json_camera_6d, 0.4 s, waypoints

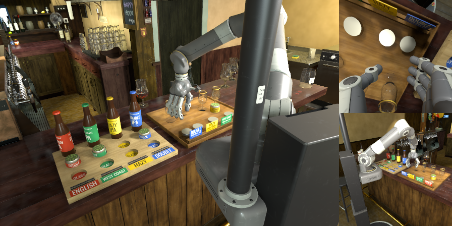R 64 -11 1154, 4 89 45, -63 37 -69, 69, tips 0 -47 176, 30 45 178, 0 45 178, -30 45 178. Base. Camera 622, -4 -89 -46
{"arm": {"position": [0.064, -0.011, 1.154], "rotation": [0.779, 0.255, -0.572, -0.625, 0.372, -0.686], "gripper": 0.069, "thumb": [0.000, -0.047, 0.176], "index": [0.030, 0.045, 0.178], "middle": [0.000, 0.045, 0.178], "ring": [-0.030, 0.045, 0.178]}, "base": [0.000, 0.000, 0.000]}

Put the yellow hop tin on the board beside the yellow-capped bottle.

{"arm": {"position": [0.184, -0.061, 1.237], "rotation": [0.740, 0.283, -0.610, -0.672, 0.363, -0.646], "gripper": 0.068, "thumb": [0.000, -0.046, 0.176], "index": [0.030, 0.044, 0.178], "middle": [0.000, 0.045, 0.178], "ring": [-0.030, 0.045, 0.178]}, "base": [0.000, 0.000, 0.000]}
